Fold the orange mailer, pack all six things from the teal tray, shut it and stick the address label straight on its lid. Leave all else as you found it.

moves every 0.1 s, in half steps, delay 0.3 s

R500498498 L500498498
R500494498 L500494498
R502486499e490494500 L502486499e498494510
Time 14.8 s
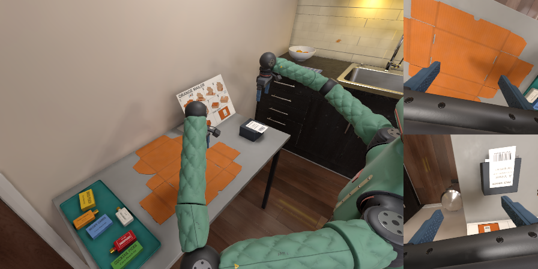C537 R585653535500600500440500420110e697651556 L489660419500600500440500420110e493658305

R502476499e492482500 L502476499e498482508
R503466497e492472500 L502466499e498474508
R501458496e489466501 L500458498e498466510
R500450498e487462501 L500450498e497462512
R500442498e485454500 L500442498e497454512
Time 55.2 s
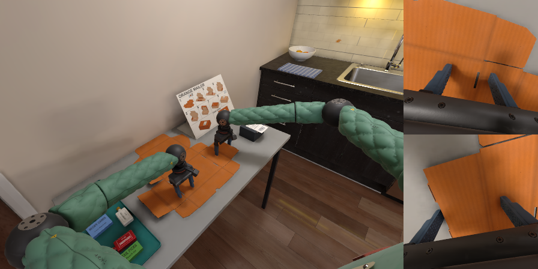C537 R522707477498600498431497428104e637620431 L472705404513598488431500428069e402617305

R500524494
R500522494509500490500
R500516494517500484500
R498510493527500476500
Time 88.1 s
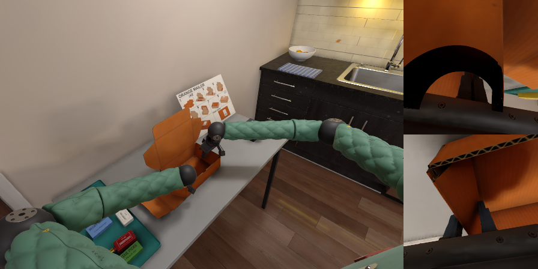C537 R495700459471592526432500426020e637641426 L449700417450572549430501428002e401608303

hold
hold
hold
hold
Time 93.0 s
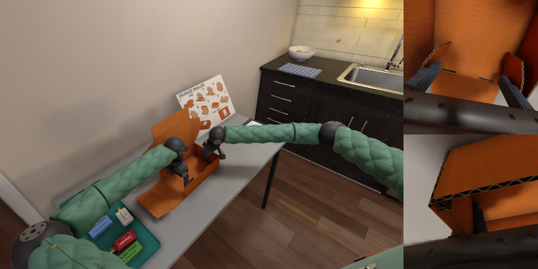C537 R495705460471592527434501425009e636644426 L463697418494600505575508434110e405623308

L492434475500502500490
L489426460502508500500
L481438454504522501460
L461464443510550500460
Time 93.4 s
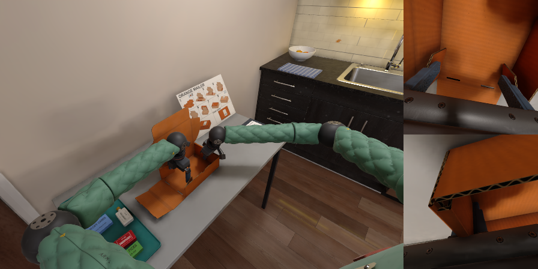C537 R495705460471592526434500425009e636644426 L462692421494600506574509434100e404619307

L443488432516576502460
L435498424518586502500e464496382
L438500425518586502500e470492381
L445500431516582502500
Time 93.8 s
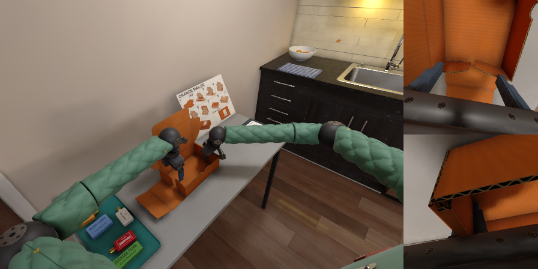C537 R495705460470592526434500425009e636644426 L455682410496599513554513417100e395615289

L447500433516582502460
L445506431516580502460
L446518429516574504460
L449536434516564504473
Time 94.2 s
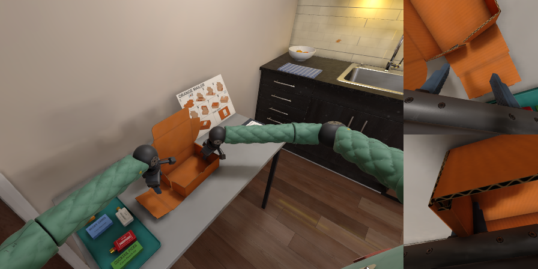C537 R495705460470592527434501425009e637644426 L443682397505597525501525403066e390614268

L453560443513548505500
L467580461509530504500e503516472
L486594482503514503500e502526507
L499578496501506502500e501524521
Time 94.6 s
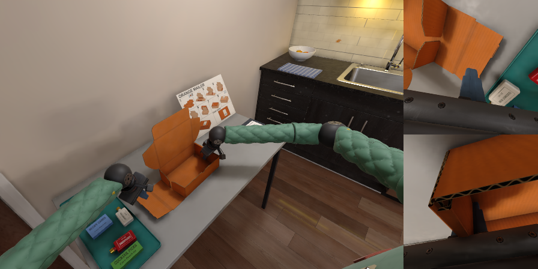C537 R495705460470592527434500425009e637644426 L429689380519593531447536424000e389615241

L504540499
hold
L502494499500498500500
hold
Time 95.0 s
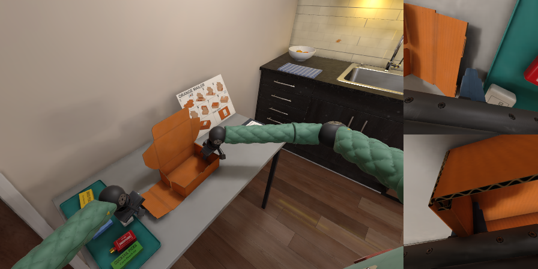C537 R495705460471592526434500425009e636644426 L426706377521593531438537431000e389618241

hold
hold
hold
hold
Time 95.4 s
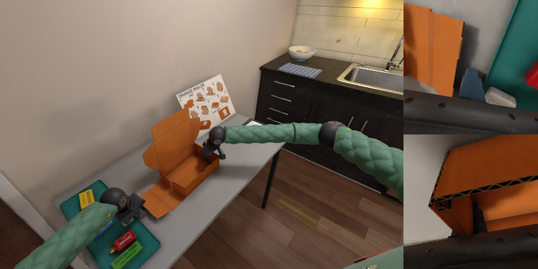C537 R495705460470592527434501425009e636644426 L426706377521593531439537430000e389618241

hold
L513492516513500491500
L525486531523498481500
L530470536523498481500
L532452537518498484500
L537448542511500490500
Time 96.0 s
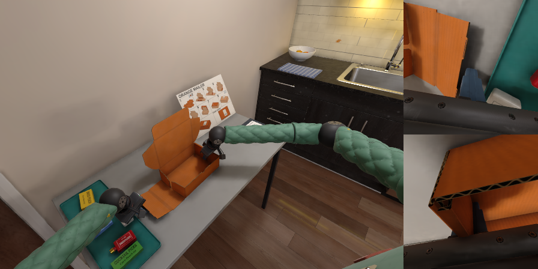C537 R495705460470592526434501425009e636644426 L429705380527588539442547434000e389619240

L537452540505500497500
L536450538501498504500
L532446535498498508510
L532448535493496513500
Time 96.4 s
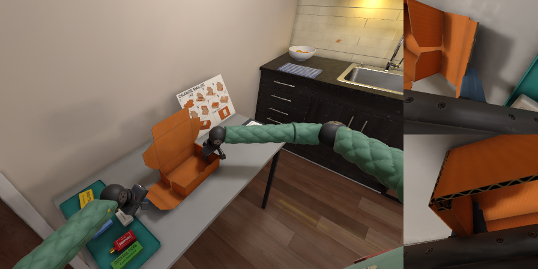C537 R495705460471592527434501425009e637644426 L435695388533582546446557438000e389619243

L532452535489496520534e500486574
L533460533481496526500e504480598
L533466533474498531526e507478611
L534470535469498532500
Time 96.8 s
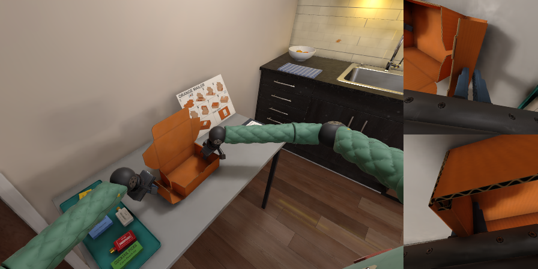C537 R495705460471592527434501425009e637644426 L441686395526586544444551435019e389618250

L537472540468498529515
L539482543471500526500
L539494543474500522505
L536514538481500518500
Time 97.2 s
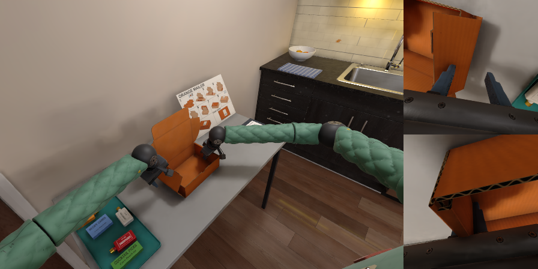C537 R495705460471592526434501425009e636644426 L449679404503597525436521426069e392611277

L531534533490500516503
L519552521499500514500
L507560512505500512486
L495566503511500515500e509528515
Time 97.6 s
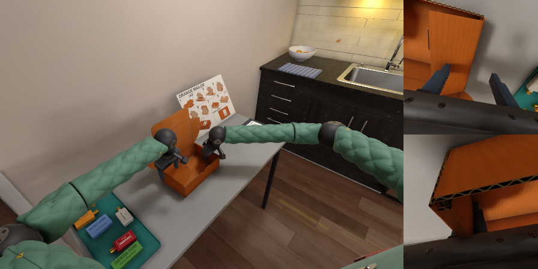C537 R495705460471592526434501425009e636644426 L455681411491599512435503424077e397609294

L484564496516500518460e503524503
L473554491519500523500
L470544488518500525463
L485522494513500516500
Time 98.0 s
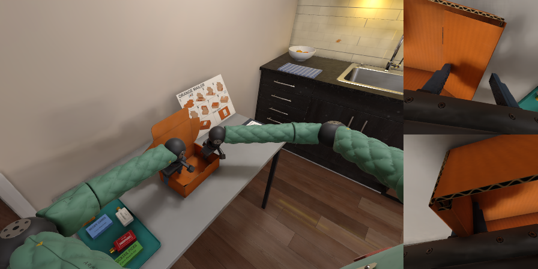C537 R495705460471592526434501425009e636643426 L456693414480597517435500424063e400614301

L499514498504500507482
L504506499
hold
hold
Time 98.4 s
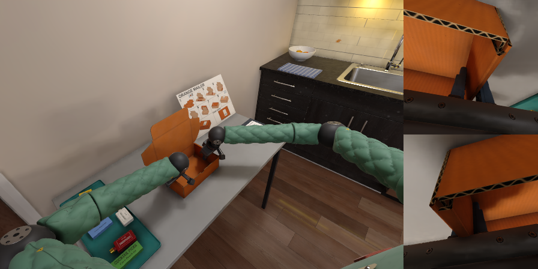C537 R495705460471592526434500425009e636644426 L452701413469591528434501425009e399617298

hold
hold
hold
hold
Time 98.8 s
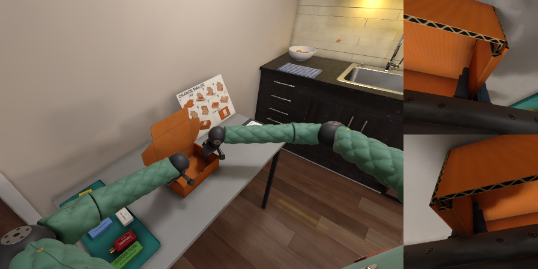C537 R495705460471592526434500425009e636644426 L452701413468591528434500425008e399617298

L504512501500498500506
L504520501
L504528501
L504532501499498498506
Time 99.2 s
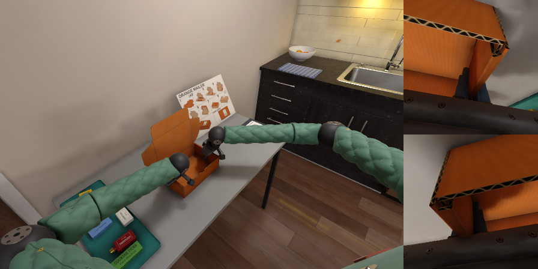C537 R495705460471592526434500425009e636644426 L452701413468591528434500425008e399617298

L504532501499498498500
L504534501
L502538500
L502542500
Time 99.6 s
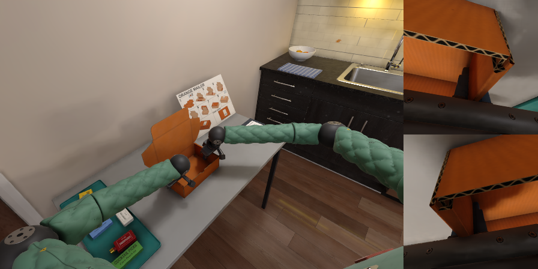C537 R495705460471592526434500425009e636644426 L452704413468591528434500425009e400618299

L501540502503500503506
L500538502
hold
hold
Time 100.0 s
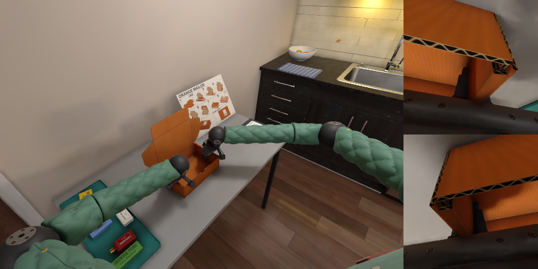C537 R495705460471592526434500425009e635644425 L453705413470592526434500424010e400619299

hold
R495500505 L497514505506502508490
R490494506504500507523 L494494507506502508522
R492492506 L494490507
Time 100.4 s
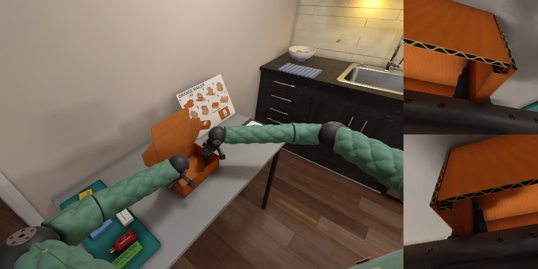C537 R495705460471592526434500425009e635644425 L453705413471592525434500425009e400620299

R498492500505502505500 L500492502507504506500
hold
R503490497501500502500 L503488495500500500500
R507456496495500495500 L511448490484500482500
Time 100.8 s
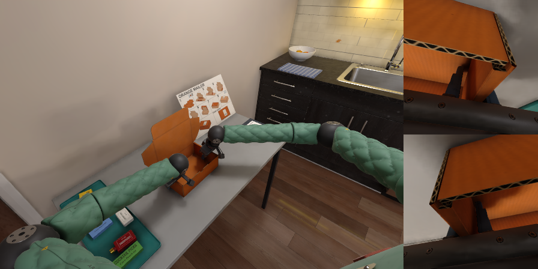C537 R494704462470592527434500425029e635644426 L452704414470592527434500425031e400619299

R510414494488500489504e476454513 L517400484470498464505
R512392495487498486500e473438516 L511378472467490459500
R515392498487490486500 L499392454472478462512
R520404511488470491500 L471436425487456476500
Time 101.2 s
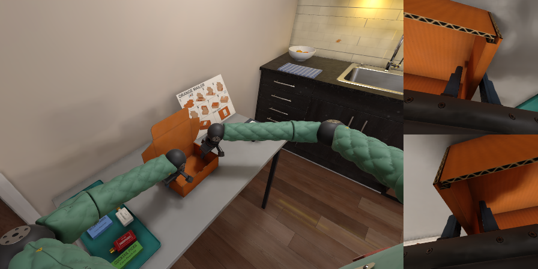C537 R494699461472593525434500425036e635642426 L452697413478596520434500425036e399617298

R526420527490452500500 L447478400500436494503e470494404
R530432536491444504500 L441502388502432500500e474500397
R533434539492440506500 L445508381502432500500e478502389
R532438537492440508500 L452512379500436498500
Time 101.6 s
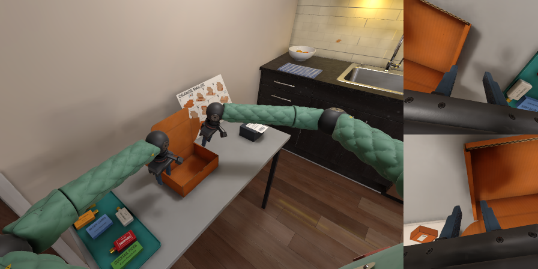C537 R498676463476596511450497413036e636628430 L447680397497600504460502408051e393609282

R532442539492440508500 L454514377499438498500
R524442537494440509500 L457514382499440496500
R515450537495440511497 L458516380499440496500
R499464537496442517500 L456516378499440496500
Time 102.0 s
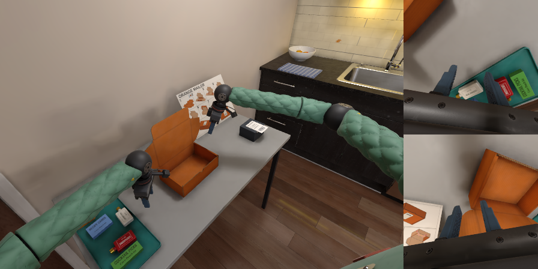C537 R504664470470595494488490401036e639625430 L436682374496600503503503400051e389609261

R483476535494444523496e435502498 L456514380499440496500
R467488533495446528500 L456514378497440495500
R459492533497448530500 L462512389499444498500
R454498534494448532500 L477508428498464500500
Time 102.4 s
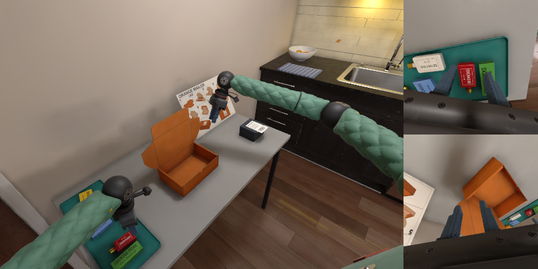C537 R505654478466591476533488406032e636623431 L426686349498600501547502412051e389609232

R457496532495452530500 L492500475
R476498521498472518500
R494498507500490506497
R507496498502500500497
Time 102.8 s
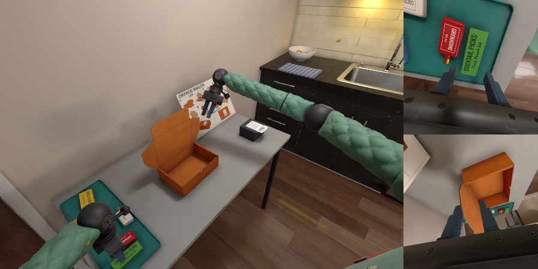C537 R496653486460581458568496427032e618624429 L418689330500600500573500432051e394607209

R505494495502500500500
L503496497
hold
hold
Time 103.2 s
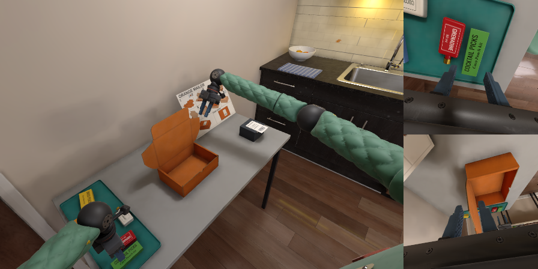C537 R494653488459579454575499434029e610624428 L418689330500600500573500431051e394607208

hold
hold
hold
R505496497
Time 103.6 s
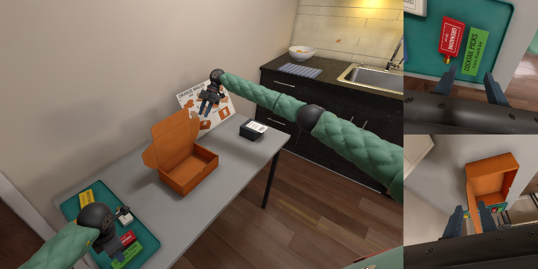C537 R493653488460579454575499434029e610623428 L418689330500600500573500431051e394607208

R505496497
R507496496 L503496497
hold
hold
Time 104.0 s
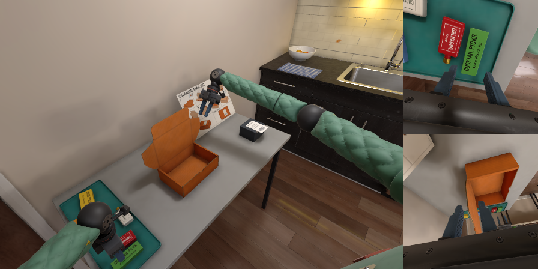C537 R494653488459579454575499434029e610624428 L418689330500600500573500431051e394607208

R504496499
hold
L502504499
L506540500
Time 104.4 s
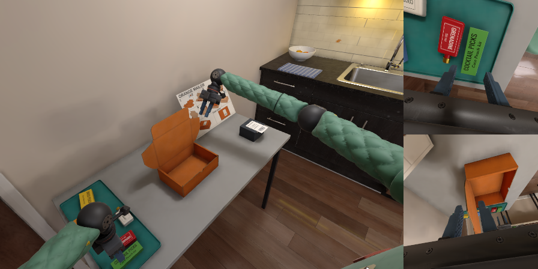C537 R494653488459579454575499434029e611624428 L418689330500600500573500431051e394606208

L509574498
L507576498
L505554497
L504524499
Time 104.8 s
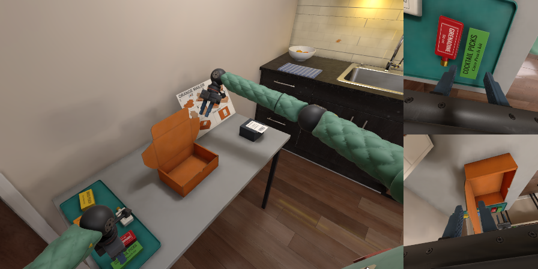C537 R495653488459579454575499434029e611624428 L419698330500600500573500431051e393608210

L504504499
L502496499
L502496499500500500460
L502496499500500500460
